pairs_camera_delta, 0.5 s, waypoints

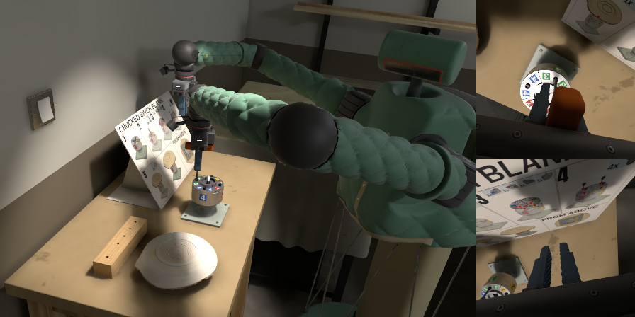R -199 -172 1406, -9 89 45, 24 -42 87, 14. L -124 18 1199, -10 89 45, -8 -46 89, 19. Camera 739, 10 -89 -45

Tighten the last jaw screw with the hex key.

R: position x=+0 y=+0 z=+0 | L: position x=+0 y=+1 z=-1 rotation rx=-5.9 ry=+56.0 rz=+27.9 grip=-19
